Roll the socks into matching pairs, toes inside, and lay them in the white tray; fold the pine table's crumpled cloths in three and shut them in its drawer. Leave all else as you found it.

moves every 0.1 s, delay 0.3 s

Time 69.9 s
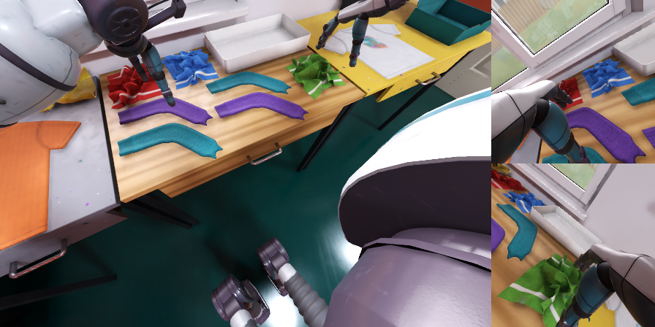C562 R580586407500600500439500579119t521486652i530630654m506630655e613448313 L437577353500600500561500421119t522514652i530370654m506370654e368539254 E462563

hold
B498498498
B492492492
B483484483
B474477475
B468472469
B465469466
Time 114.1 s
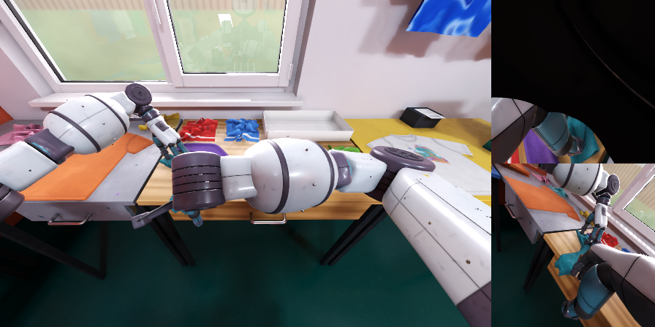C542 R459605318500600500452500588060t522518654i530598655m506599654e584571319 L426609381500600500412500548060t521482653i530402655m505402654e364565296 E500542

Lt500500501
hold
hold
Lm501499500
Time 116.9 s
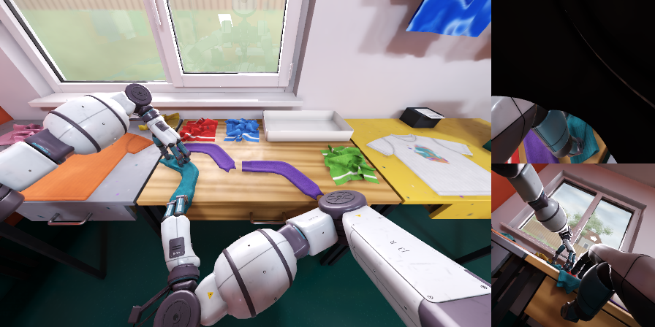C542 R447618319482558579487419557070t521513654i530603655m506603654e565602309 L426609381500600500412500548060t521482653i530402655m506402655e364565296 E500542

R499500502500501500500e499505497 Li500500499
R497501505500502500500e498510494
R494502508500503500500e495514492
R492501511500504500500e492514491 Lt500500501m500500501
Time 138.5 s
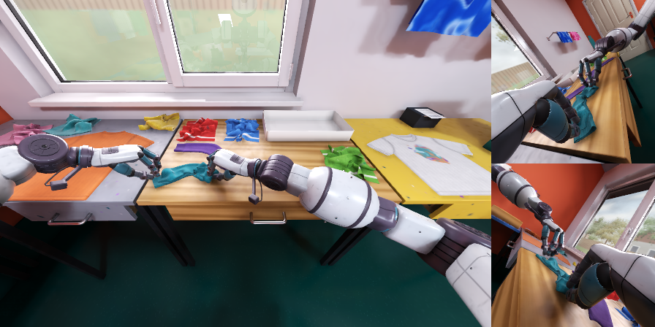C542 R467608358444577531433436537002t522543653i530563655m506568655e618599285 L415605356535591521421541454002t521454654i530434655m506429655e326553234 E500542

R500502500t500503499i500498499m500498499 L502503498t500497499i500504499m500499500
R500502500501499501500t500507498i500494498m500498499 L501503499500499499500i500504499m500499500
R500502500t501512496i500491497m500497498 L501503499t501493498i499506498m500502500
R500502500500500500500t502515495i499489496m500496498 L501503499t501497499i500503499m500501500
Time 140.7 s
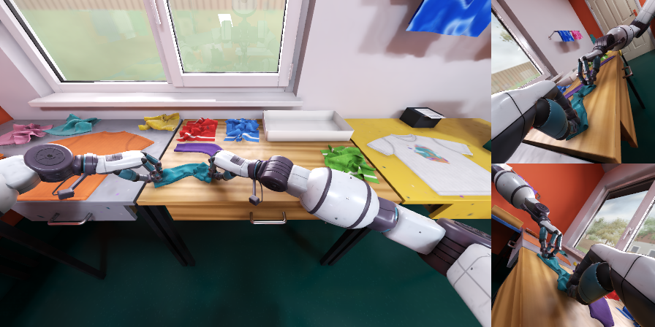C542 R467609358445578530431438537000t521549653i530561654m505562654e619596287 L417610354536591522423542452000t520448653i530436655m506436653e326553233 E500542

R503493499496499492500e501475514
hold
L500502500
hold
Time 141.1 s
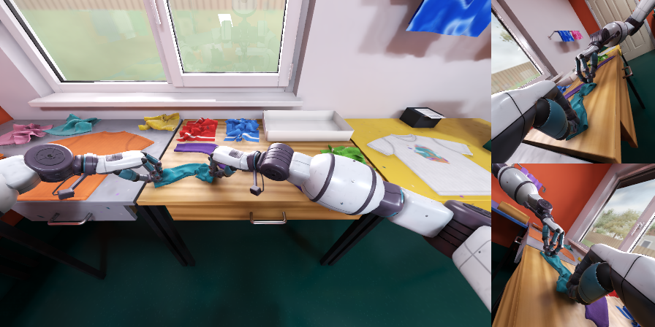C542 R469606357454585524424448539000t521549653i530561655m505562654e620585293 L417610354536591522423542452000t520448653i529436655m506436653e326553233 E500542

hold
hold
hold
hold
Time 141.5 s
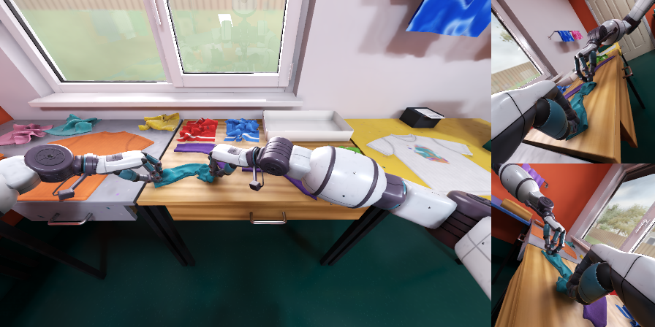C542 R469606357456587523423451540000t521549653i530561655m505562654e620584294 L417610354536591523423542452000t520448653i529436655m506435653e326553233 E500542

R501500500499499499500
R503500499498499497500
R505500499498499496500
R506500498498498495500
R506501498497498494500
R506500498497499494500
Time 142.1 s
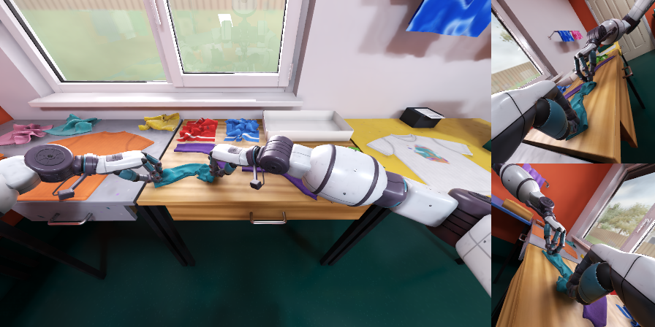C542 R470605357458588521421452540000t521549653i530561655m505562654e620583295 L417610354536591523423542452000t520448653i529436655m506435653e326553233 E500542

R505501498497499495500
R504500499498499497500
R502500500499499498500
R500500500
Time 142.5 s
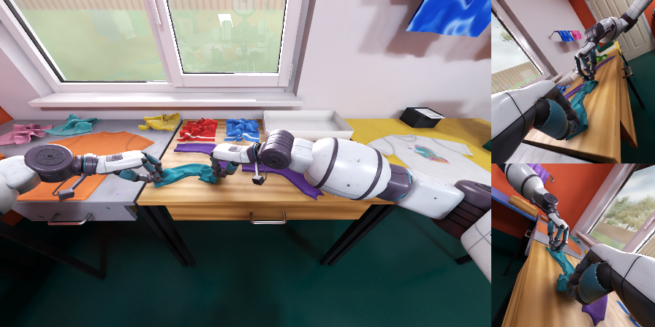C542 R473606356465592517417461539000t521549653i530561655m505562654e621577297 L417610354536591523423542452000t520447653i529436655m506435653e326553233 E500542

hold
hold
R499498501499500498500
R498495502498500495500
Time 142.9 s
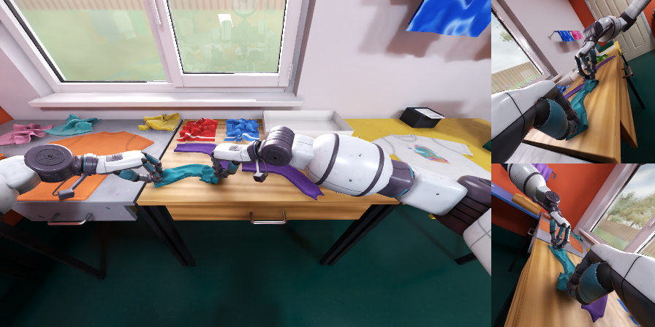C542 R474606355467593516415463539000t521549653i530561655m505562654e621576297 L417610354536591523423542452000t520448653i529436655m506435653e326553233 E500542

R496492502497499492500
R494491503495499490500
R492490504494498488500 L500501501
R491490505494498487500 L499500501
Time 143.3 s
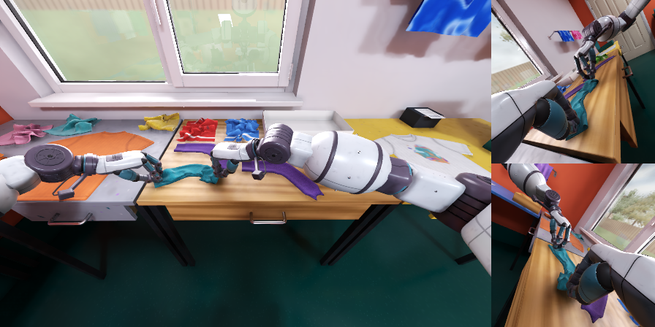C542 R474605356471595514414468540000t521549653i530561655m505562654e619572301 L417610354536591523423542452000t520448653i529436655m506435653e326553233 E500542

R489492505494498486500 L498499501
R488494506495497486500e467473525 L498497501
R486495507495497486500 L496494501500502501500
R484495508495497486500 L494491501499503501500
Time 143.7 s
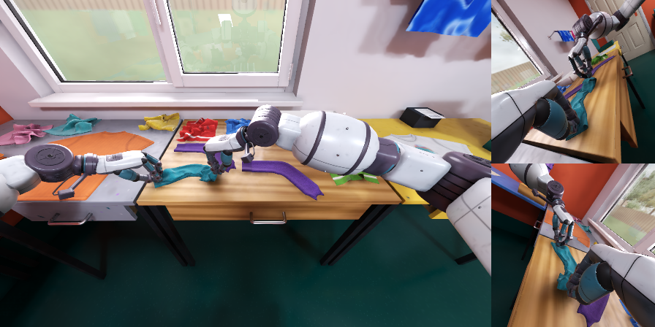C542 R471601357488599505409487539000t521549653i530561655m505562654e608563310 L417610354536591522423542452000t520448653i529436655m506435653e326553233 E500542

R483496508495496486500 L492488503499504501500i500511496m500502500
R483498508495496486500 L491488503499504502500e501497506
R483499507496496487500 L490489504499505502500e501497507
R484500506496496487500 L490490503499505502500t502495499i499504498m500500499
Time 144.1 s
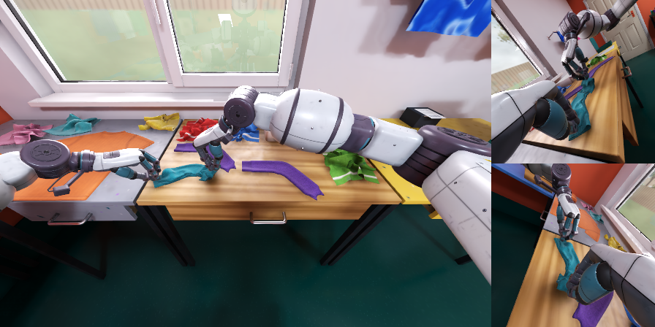C542 R466599360508600497407508535000t521549653i530562655m505562654e593553320 L415607355535591521421541454000t520448653i529436655m506435653e326553234 E500542

R485502506496496488500 L488491503499506502500i499503498m500499500
R485503506497497489500 L485491504499506502500t502496499
R486506505498497489500 L484492505498507502500t502498500i500502499m500499501
R487508506498497489500 L484492505498507502500t501499499
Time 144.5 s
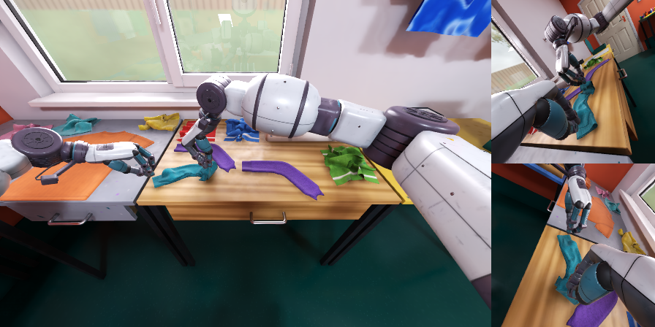C542 R460599362527596492408529528000t521549653i530562655m505562654e576547326 L411602356534592517417538459000t520449653i530436655m506436653e327552236 E500542

R487509506498496489500 L484493504499507502500i500502499
R488511505498496490500 L484495503499507502500t501499499
R488510504498496491500 L487496503500507501500t501498499i500503499
R490510503498497491500 L490498503500506500500
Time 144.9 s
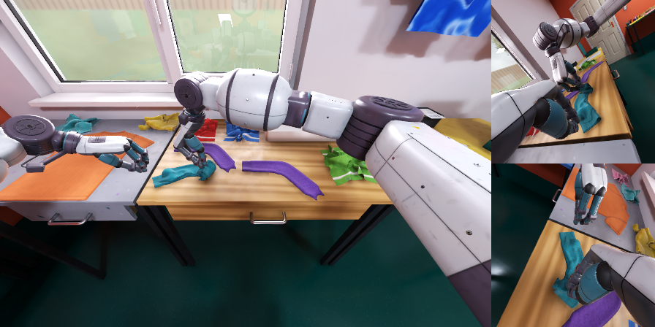C542 R456600364540591489412542523000t521549653i530562655m505562654e564545328 L405599358533593513413536466000t520448653i530434655m506434654e328553239 E500542

R492509502499497493500e476495500 L493499502500504500500
R495507502500498495500 L495499501
R498504501 L498499500500501501500
L500500500
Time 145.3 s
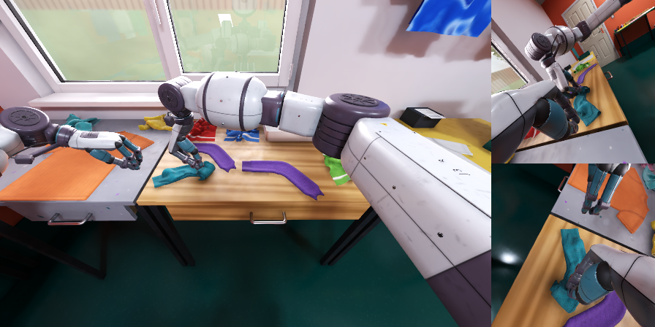C542 R452604366553584488418555517000t521549653i530562655m505562654e550544329 L399597359533594510410534475000t520448652i530435655m506434654e329555243 E500542

hold
hold
Li500502499
hold
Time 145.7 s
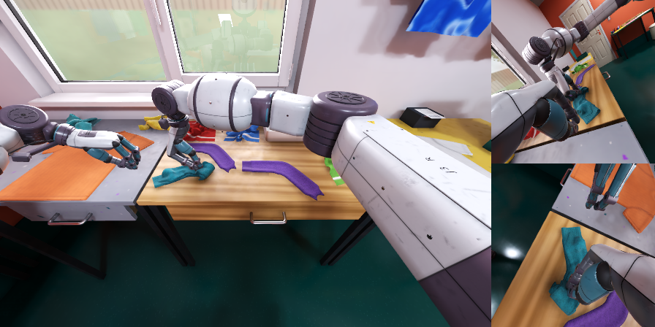C542 R451606367557581489420558515000t521549653i530562655m505562654e545543329 L398597359533594509409534477000t520449652i530435655m506434654e329556244 E500542

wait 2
R499500500 Lt501499500
R498500500500500501500t501506498i500498499m500502500
R498500501501500503500t501486501i501521504m500520502
R498499501501500504500t501470501i501533501m500534501
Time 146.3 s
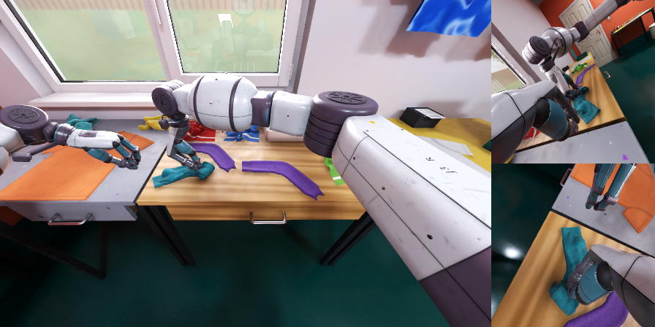C542 R451606367557581489420558516000t521549653i530562655m505562654e545543329 L398597359533594509409534477000t520448652i530435655m506434654e329556244 E500542

R498499500501500505500t501465500i501534499m501536500
R498499500501500506500t500475499i499522498
R499500501501500507500i499517498m501514499
R499502501501500508500i499514499m500510500
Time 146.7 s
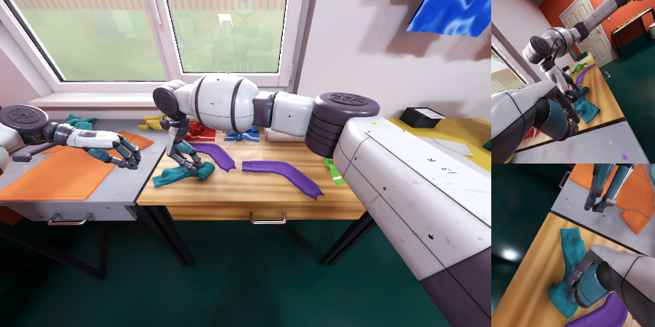C542 R449606367554584490418555516035t522531654i530585657m505587656e548544329 L398597359533594509409534477000t520449652i530435655m506434654e329556244 E500542

R500502500501500509500i500512498m500508500
R502501500501500509500i500510499
R502499499502501510500 Lt501498499
R502496500502501512500i500504500
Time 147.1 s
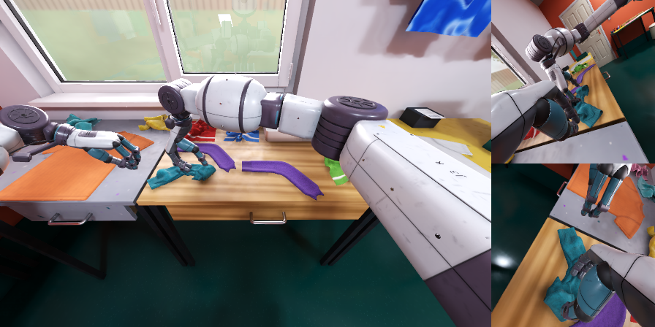C542 R448605367544589492412545517070t521513653i530602654m506604654e554547329 L398597359533594509409534477000t520449652i530435655m506434654e329556244 E500542

R503494500503501513500i500499500m500498500e530509496
R504493500503502514500i500494501m500496500e531510495
R504492499503502515500i500493501e532513493
R505494499502502515500m500497500
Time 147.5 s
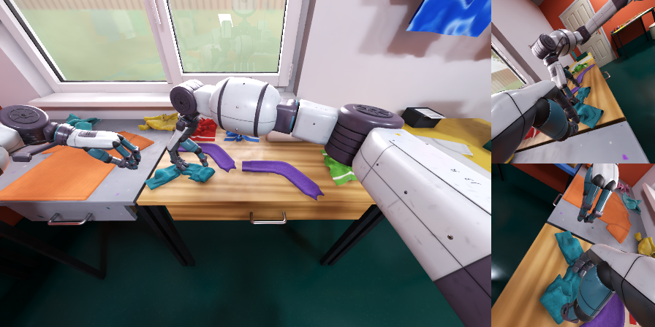C542 R448605367530595495407530519076t521512653i530610653m506608654e565551328 L398597359533594509409534477000t520448652i530435655m506434654e329556244 E500542

R506494499503502516500
R509495498503502516500
R512495496504501517500
R515495495504501517500
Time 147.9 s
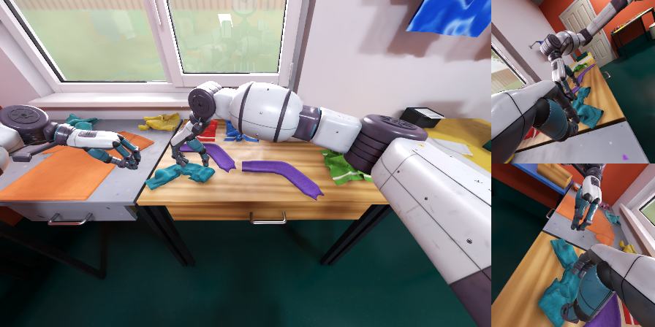C542 R449602367509600498403509523071t521512653i530603654m506604654e578557324 L398597359533594509409534477000t520448652i530435655m506434654e329556244 E500542

R517496494504502517500e540524479
R517497494504502517500e538523478
R515499495504501515500
R513501496503500514500
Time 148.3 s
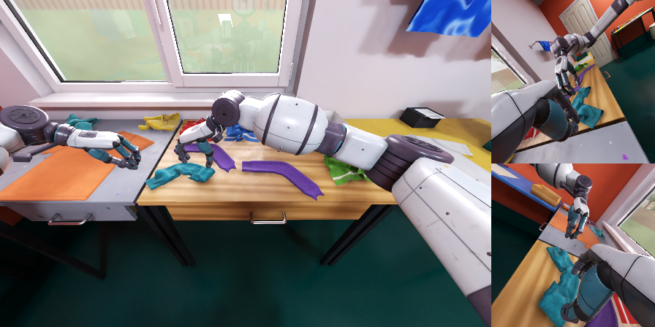C542 R453599365485599505404484524070t521512653i530603654m506603654e594567316 L398597359533594509409534477000t520448652i530435655m506434654e329556244 E500542

R510504496502500512500
R509507497502500511500
R508508498503500510500
R506508498502499508500
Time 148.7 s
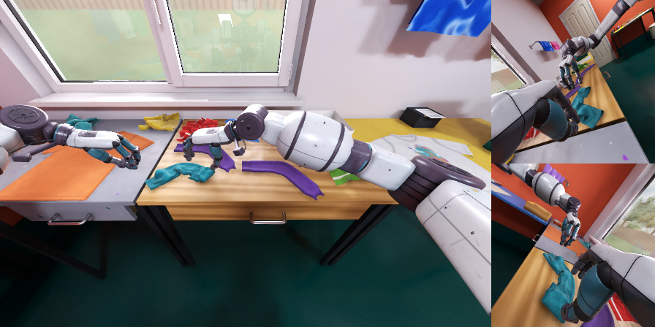C542 R458598363464593510410462524070t521512653i530603654m506603654e606576308 L398597359533594509409534477000t520448652i530435655m506434654e329556244 E500542

R505508498501499506500
R503506499501500504500
hold
hold
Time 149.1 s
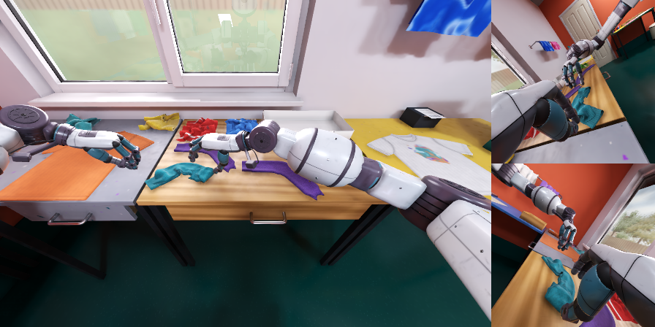C542 R460601362452587513416450522070t521512653i530603654m506603654e610584301 L398597359533594509409534477000t520448652i530435655m506434654e329556244 E500542

hold
hold
R499500499500501499500t500503500i500496500m500497500 L504500502500499499500
R499500498499502498500t500505500i500495500m500495500 L509500504500497498500
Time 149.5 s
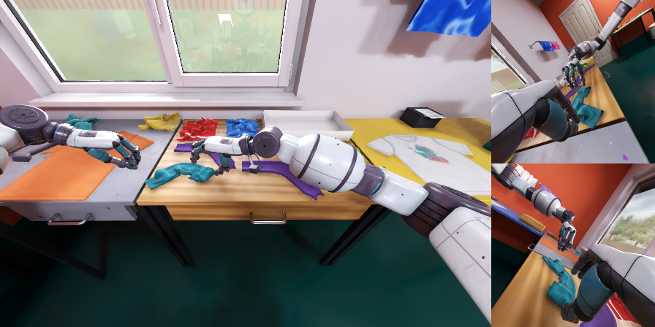C542 R461602362450585514417448522070t521512653i530603654m506603654e611585300 L398597359533594509409534477000t520448652i530435655m506434654e329556244 E500542

R497500497499503496500t500501500i500499500m500500501 L514501506500496497500t501498500
R497500497499504495500t500504500i500498500m500499500 L517502507501495497500
R496500496498505494500t500501500m500499500e496490507 L520503508502494497500
R496501495497505493500t500502500i500499500m500499500 L522503508502493497500
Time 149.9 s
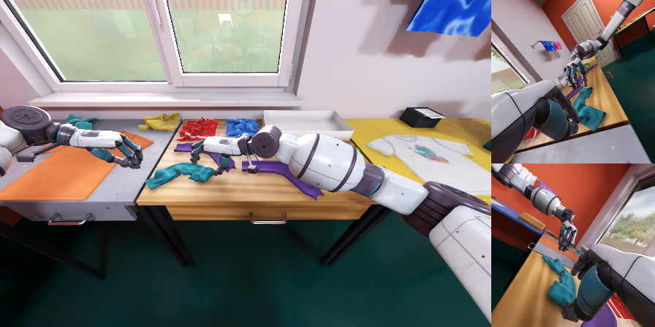C542 R460602362453587514416451525064t522516653i530599654m506600654e611584301 L401597361535593510410536474000t520449652i530435655m506434654e330557244 E500542

R496502495497504492500t500506500i500496500m500497500 L522504507502493496500
R497502497497504492500t500501500i500499500m499500500 L521505507502493496500
R497503497497503492500m500499500 L519506506502494497500e500501500
R497503497497503492500i500502500 L519506505502495497500
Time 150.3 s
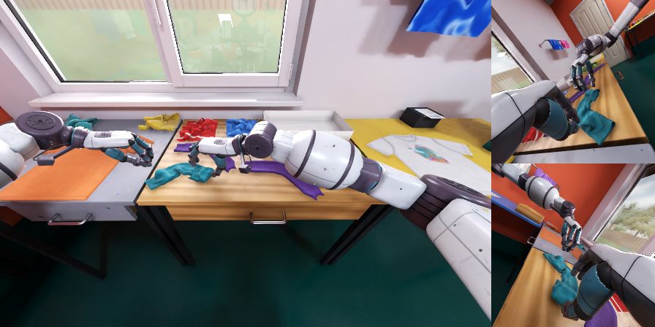C542 R459603360461591514414459531061t522517653i530599654m506600654e609581304 L409598364537592514414540467000t520448652i531435655m506434654e330558245 E500542

R497503497497502492500 L519506505502496497500
R498503498497501492500 L518508503502496497500
R498505498497500491500 L517510503502497497500
R498507499497500491500 L516513502501497497500
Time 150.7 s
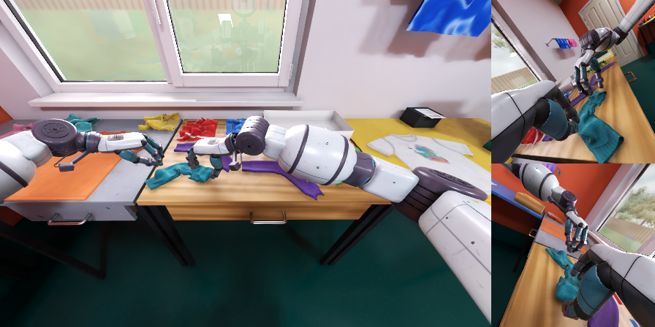C542 R459604358474596511412472537060t522518653i530598654m506598654e604577308 L419601367540589520420545461000t520448652i531434655m506434654e330560245 E500542

R498509499496500491500 L514515501501498498500
R498508499497500492500 L511515501501498499500
R498506499498500494500 L509513501501498499500
R499506500498500496500 L507510500t501497499i499508498m500501499
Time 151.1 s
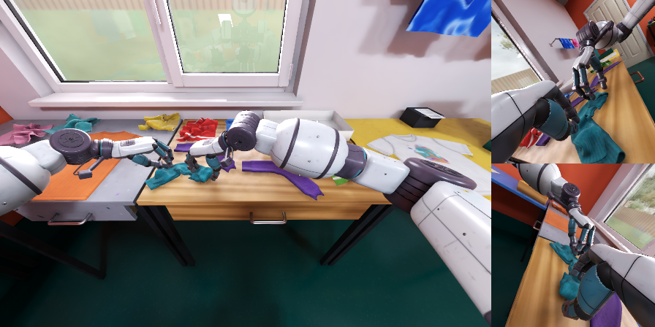C542 R459607358485599507409483538060t522518653i530598654m506598654e600574311 L425605367543588523423548458000t520448652i531434655m506434654e331563246 E500542

R500503500 L503505500t502492497i499511497m500503498
R500501500500500499500 Lt502491497i499513496
Lt503490497
L501503500
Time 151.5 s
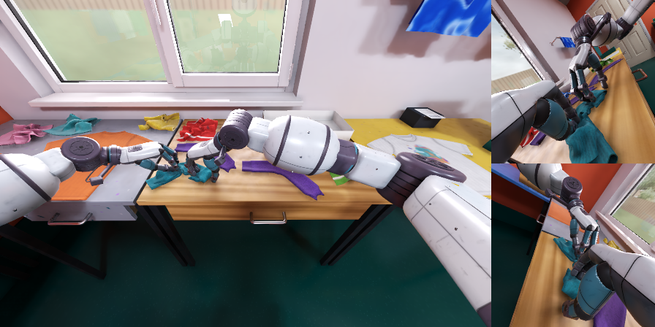C542 R458610357492600503408492539060t522518653i530598654m506598654e596572314 L428609368543587525424550457000t520447652i530436655m506435654e332565247 E500542

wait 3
R501500501t500503500i500497500m500497500
R502500501500500501500t500507500i500493500m500493500
R503500501t500510500i500490500m500490500
R503501501500500501500t500511500i500489500m500489500
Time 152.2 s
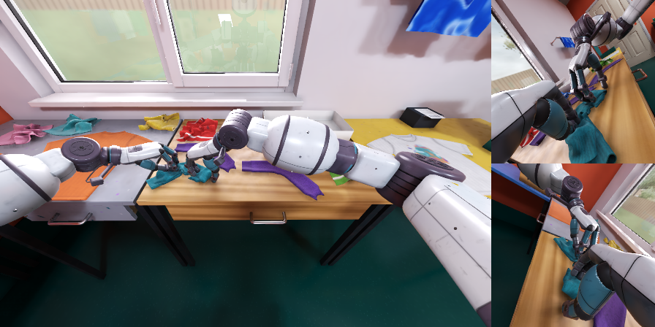C542 R458610357493600504408492539060t522518653i530598654m506598654e596572314 L428609368543587525424550457000t519446652i531436655m506435653e332565247 E500542

R503501501501500501500t500510500i500489500m500489500
R503501501501500502500t500508500i500495500m500495500e505499498
Rt500502500i500496500m500496500
R503500501500500501500t500502500
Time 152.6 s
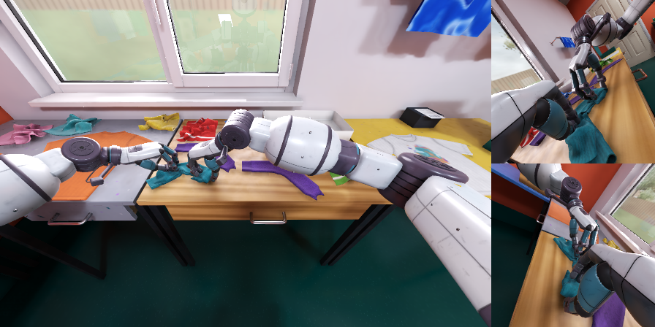C542 R459610358491600504408491539037t522529653i529587655m506587655e598573313 L428609368543587525424550457000t519446652i531436655m506435653e332565247 E500542

R503500501500500501500t500502499i500497499
R503501501t500507499i500494499m500496499
R503501501500500501500t501510497i500492498m500495498
R503501501501500502500
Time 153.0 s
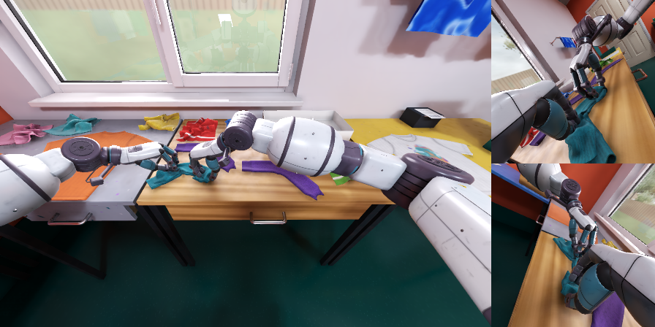C542 R460610358490599505408488538028t522534653i529582655m506582655e600572312 L428609368543587525424550457000t519446652i531436655m506435653e332565247 E500542

R503500501m500497499
R502501501t499501500i500499500m500499500
R501500501500500501500t499499501i500501501
Rt499498502
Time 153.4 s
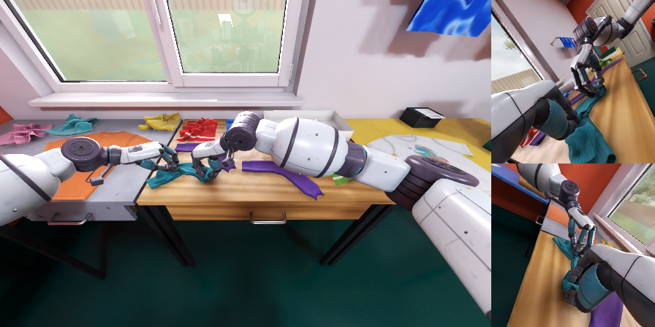C542 R462610358487599506409486538012t523543650i529574653m506577653e601573311 L428609368543587525424550457000t519446652i531436655m506435653e332565247 E500542

Rt500497502m500500501
hold
Rm500499501
Rt500499500
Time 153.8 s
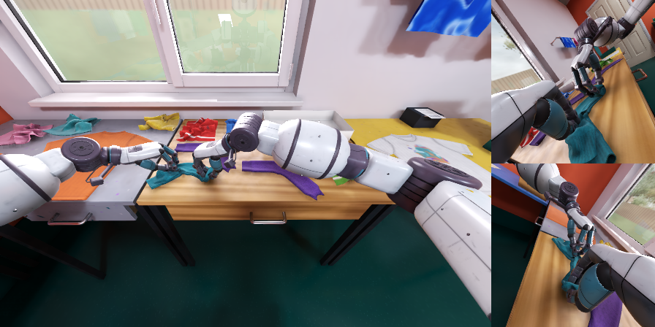C542 R462610358486599506409485538014t522542652i529575654m506577653e602574311 L428609368543587525424550457000t519446652i531436655m506435653e332565247 E500542

hold
Rt500504499i500497500m500498499 L500500500
R500501500501500501500t500508498i500495499m500497499 L499495500
R501501500501500502500t500509498i500494499m500496499 L498490499499499501500e497489499
R501500500501500503500 L497485497499498502500
R501499500501500503500t500505499i500496499 L495486495499497502500
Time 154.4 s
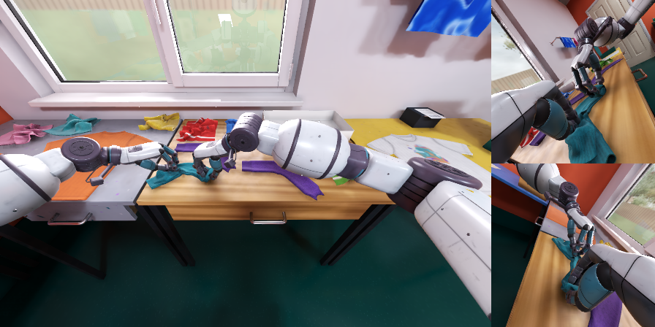C542 R462609358486599506409485538013t522541652i529574654m506575654e602574311 L428609368543587525424549457000t519447652i531436655m506435653e332565246 E500542

R500500499501500503500m500498500 L493492494499497502500
R500501499501500503500t501505499i500496499m500498500 L491497491499498501500
R500501500501500503500i500495499m500498500 L488499489499498501500t503492498i499508497
R501500500501500502500t501505499m500498500 L486500486499497501500i499506497
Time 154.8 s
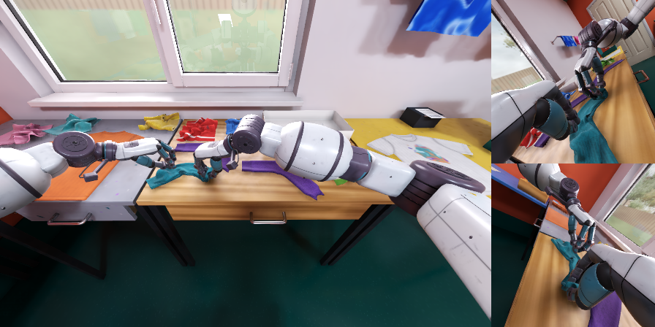C542 R462609358482598508410481538004t522547651i529571653m506572653e604576309 L427604366540588525424547454000t519447652i531437655m506435653e330559244 E500542

R501500500501500502500t500506498m500497499 L485500485499497501500t503494498i499505497m500501500
Ri500494498 L485500485499498501500t502496499i499507498
R500500500501500501500 L486500487500498501500t503492497i499511496m500502499
L488502489500498501500t503490497i499512496
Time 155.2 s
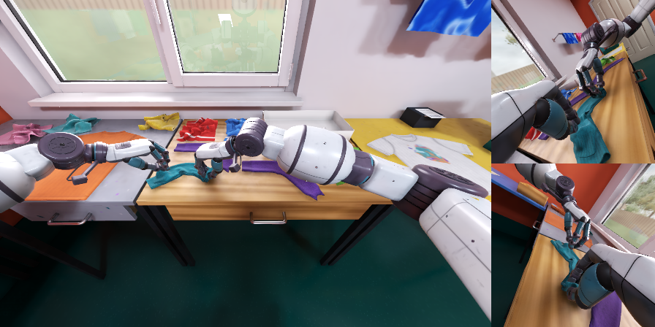C542 R462610358479597509410477538003t522547652i530570654m506571654e605577308 L422604362538589525425545451000t519447653i531436655m506435653e328556239 E500542

R500500500 L490504491499498501500i499511496
L492509493499498501500
R500500500 L494514494499498501500
L496513496499498501500
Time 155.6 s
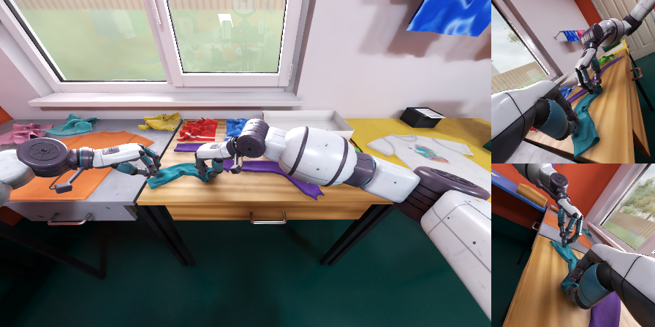C542 R462609358477597510411475537002t522547651i530570654m506569653e606578307 L416604356536590526427544448000t519449653i530439654m506436653e325549231 E500542

L497509498t503491497i499508497
L498506499t504489496i499509496
hold
R500500500
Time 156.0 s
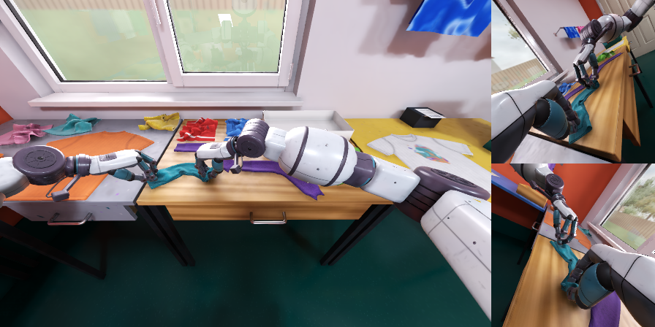C542 R462609358477597510411475537002t522547651i530570654m506569653e606578307 L413609354534591526428542445000t519448653i530438655m506436653e325548229 E500542

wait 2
R502500500 L501502500
R504499499 L503502500
R506498499499500499500 L505502501500501500500
R507498498 L506502502
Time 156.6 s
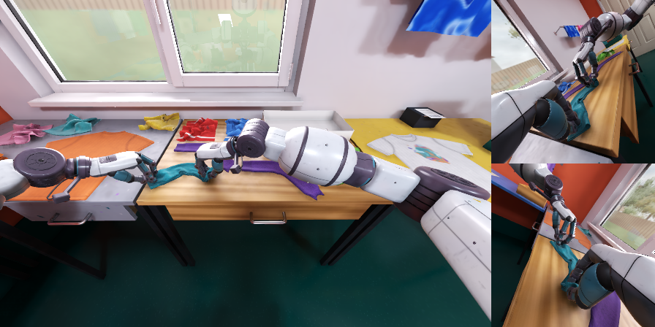C542 R462609358477597510411475537002t522547651i530570654m506569653e606578307 L413610354534591526428542445000t519448652i530439654m506436653e325549229 E500542

R509498498499500498500 L507502502500502500500
R510498497499500498500 L508502501
R511497497499500498500 L508502502499502500500
R512497497499500498500 L509502502
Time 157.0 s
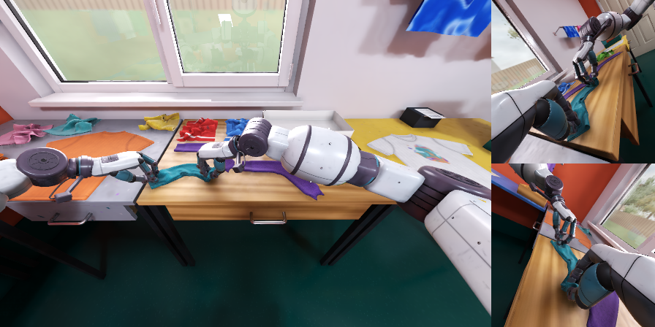C542 R465608357479597509410477538002t522547651i530570654m506569653e608576306 L415610354534591526427542446000t518448652i530440654m506436653e325550231 E500542

R511497498499500498500 L509502502500502500500
R510498498499500498500 L509503502
R510498497499500498500e507491498 L508503502500502500500
R510498497499500498500 L507503501
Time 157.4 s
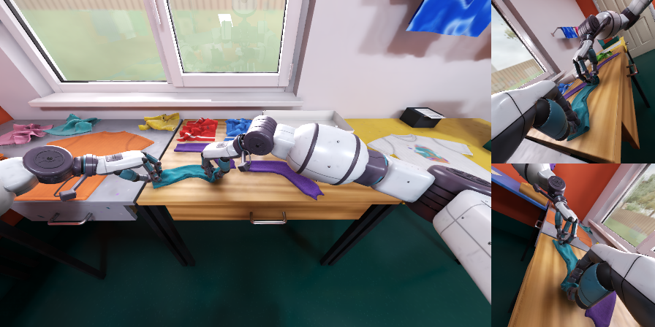C542 R470607356481598508410480538002t522547651i530570654m506569653e611574305 L418610355534591524426542448000t518448652i530440654m506436653e326552233 E500542

R508498499499500498500 L506503501500501499500
R505500499 L505503501500501499500
hold
R501500500
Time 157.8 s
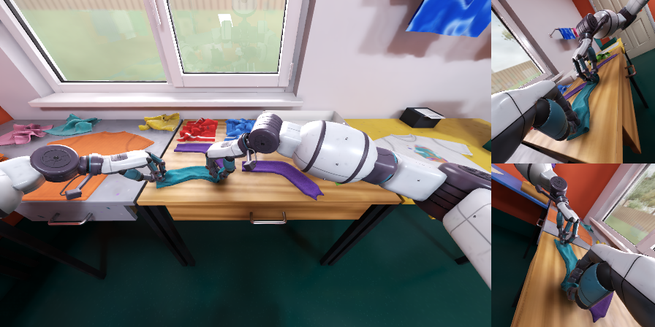C542 R474607355484598507409482538002t522547651i530570654m506569653e614572304 L420610355534591524424542450000t518448652i530440654m506436653e327553234 E500542

hold
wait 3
R499499501499500497500
R498498501498500494500
R496497502496500491500
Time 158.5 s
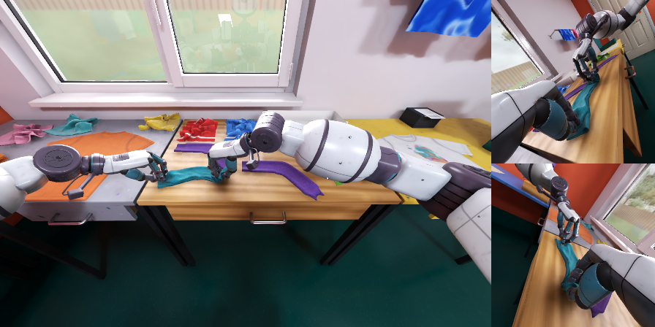C542 R475606354485599507409483538002t522547651i530570654m506569653e615572304 L421610355535591524424542450000t518448652i530440654m506436653e327554235 E500542

R495497502495500488500
R494496503494500485500
R493497502493500484500
R492497503493500483500
